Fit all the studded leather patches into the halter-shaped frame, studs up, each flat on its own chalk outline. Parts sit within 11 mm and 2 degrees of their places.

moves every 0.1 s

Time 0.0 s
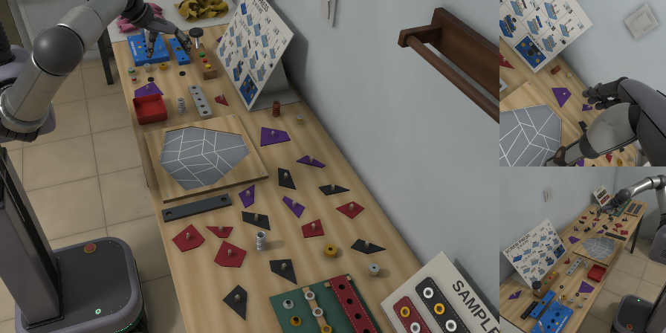C543 R444663546500600500595500532081t513490603i518589604m503590605r489590602e407615463

R499500501
R499497501
R499491501e500491500
R499481501e500482500
R499472501e500474500
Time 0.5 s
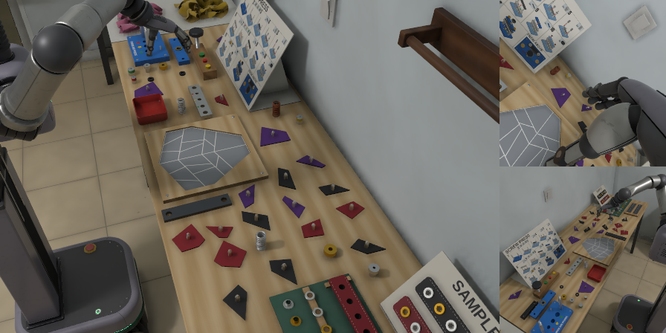C543 R444661546500600500595500532081t513490603i518589604m503590605r489590602e407613463

R499465501e499470500
R499465501e499470500
R500467501e499470500
R499471501e500471500
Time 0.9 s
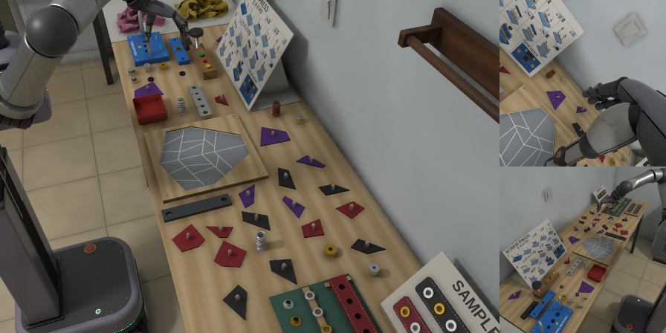C543 R444651546500600500595500532081t513490603i518589604m503590605r489590602e407604463

R500472501e500471500
R499476501e501472500
R499484500e501479500
hold
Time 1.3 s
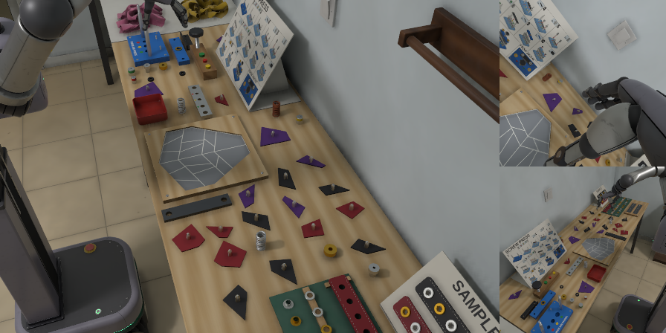C543 R444643546500600500595500532081t513490603i518589604m503590605r489590602e407595463

hold
hold
R500499501
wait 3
Rm500497500
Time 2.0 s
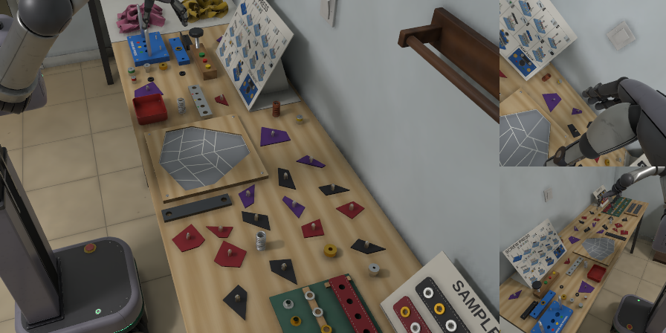C543 R444642545500600500595500532081t513490603i518589604m503590605r489590602e407594463

Ri498500500m500480498r500487501
Ri496500500m501457483r500463494
Ri496500500m502453463r502448471
Ri497500500m501471463r502460456
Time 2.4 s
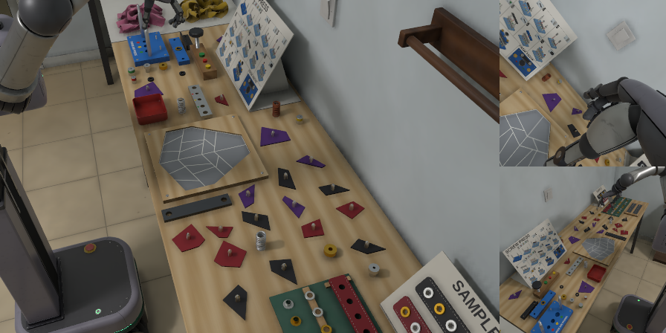C543 R444642546500600500595500532066t513490603i514589604m504547588r489552594e407594463

Rm501489477r502483464
Rr501496483
Rm500499496r500499494
Rt500502501i500498501m500500497r500500496
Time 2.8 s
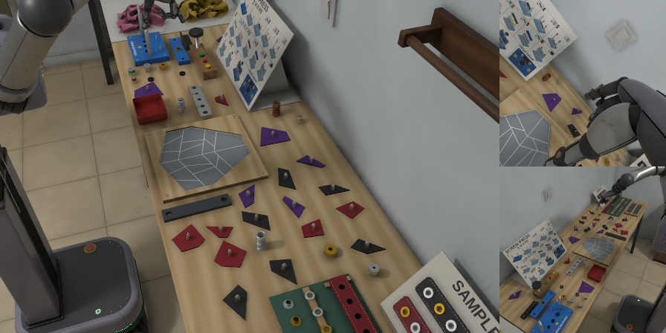C543 R444642546500600500595500532061t513489603i513589604m505536565r492534559e407594463

R506500493500502500500t500510501i500490501
R516501483500503500500t500511501i500489501
R529505469500506500500t500511500i500488500
R540509457500508500500t500507500i500488500
